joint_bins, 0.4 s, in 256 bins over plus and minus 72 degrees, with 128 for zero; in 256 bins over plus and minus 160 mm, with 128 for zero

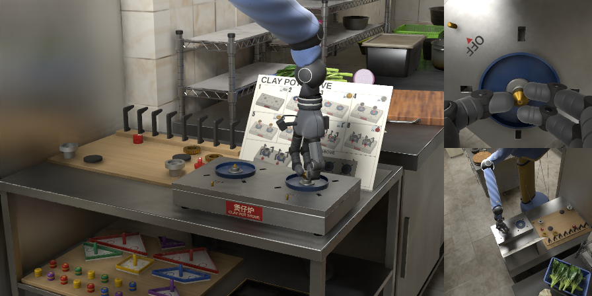R joints 98 97 -132 66 -59 12 47, 311 -1057 873, -1 0 -100, 96 27 -1, 7, tips 0 -16 158, 15 16 160, -15 10 159. Torso joints 871. Base. Camera -1323 -910 1450, 96 4 -29, 4 -100 -2

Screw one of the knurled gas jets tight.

144 130 118 127 124 125 201 0 128 128 128 128 128 128 128 128 129 128 128 128 128
